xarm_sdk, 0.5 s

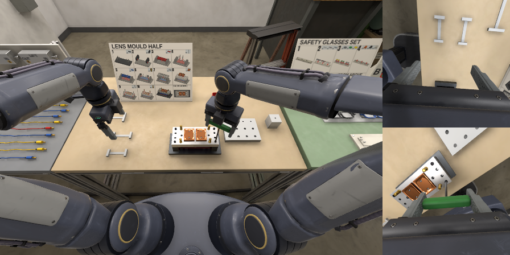R 369 -103 185, 0 0 -100, -52 -85 0, 83. L 387 278 188, 0 0 -100, 100 0 0, 106. Base. Head 0 55. Camera 44 0 655, 57 0 -82, 0 -100 0
right.set_servo_cartesian([368.6, -103.0, 185.3, 180.0, 0.1, -31.6])
right.set_gripper_position(642)
left.set_servo_cartesian([387.3, 278.1, 188.1, -179.8, 0.0, 90.1])
left.set_gripper_position(819)
base.move(0.0, 0.0, 0.0)
head.move(0.0, 55.0)

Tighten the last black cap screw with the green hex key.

right.set_servo_cartesian([368.9, -103.4, 179.8, 179.9, 0.2, -12.2])
right.set_gripper_position(538)
